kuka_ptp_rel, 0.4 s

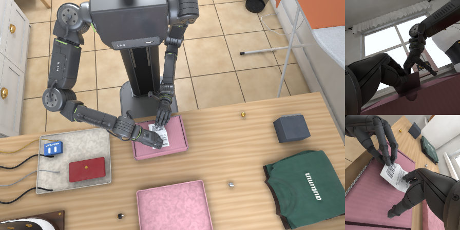R joints 55 27 -67 97 66 -67 -17, 485 -6 92, 1 -10 -99, 24 97 -10, 81, tips 13 -11 103, 18 89 104, 3 90 105, -11 90 102, -23 87 86. L joints -26 -2 -16 110 163 -24 -158, 420 37 111, 86 -42 -29, -36 -9 -93, 0, tips 12 -33 104, 17 -41 105, 4 -42 105, -10 -38 102, -23 -40 92. Torso joints 730. Base. Camera 744 31 1035, -36 8 -93, 16 99 2

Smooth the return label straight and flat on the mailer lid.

R: PTP_REL {A1 -0.06, A2 -0.11, A3 -0.03, A4 -0.32, A5 0.03, A6 0.11, A7 -0.20}
L: PTP_REL {A1 0.14, A2 0.00, A3 0.02, A4 -0.07, A5 0.00, A6 0.11, A7 0.06}
L: GRIP(0.6)
